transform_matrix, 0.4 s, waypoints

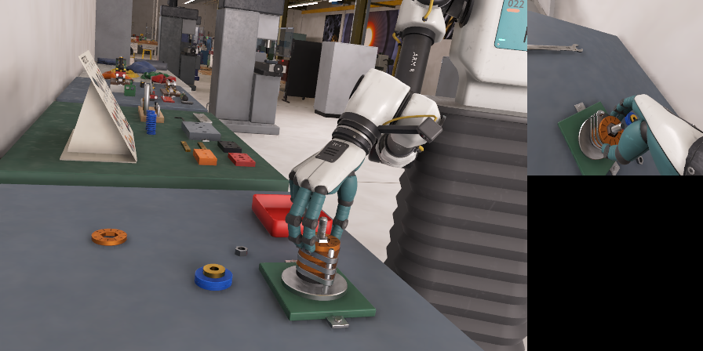R 509 -316 85, -1 0 -100, 82 -58 0, 50, tips 15 14 124, 24 79 125, 6 78 125, -10 41 59, -21 40 53. Base. Camera 1173 -292 333, -95 -17 -25, -20 97 11
matrix: 0.576 0.818 -0.007 0.509 0.818 -0.576 -0.004 -0.316 -0.008 -0.004 -1.000 0.085; gripper: 0.050; thumb: 0.015 0.014 0.124; index: 0.024 0.079 0.125; middle: 0.006 0.078 0.125; ring: -0.010 0.041 0.059; little: -0.021 0.040 0.053
base: 0.000 0.000 0.000

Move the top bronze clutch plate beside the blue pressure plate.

matrix: 0.576 0.818 -0.008 0.509 0.818 -0.576 -0.004 -0.316 -0.008 -0.004 -1.000 0.120; gripper: 0.035; thumb: 0.016 0.025 0.123; index: 0.023 0.072 0.124; middle: 0.006 0.072 0.124; ring: -0.010 0.042 0.056; little: -0.021 0.041 0.051
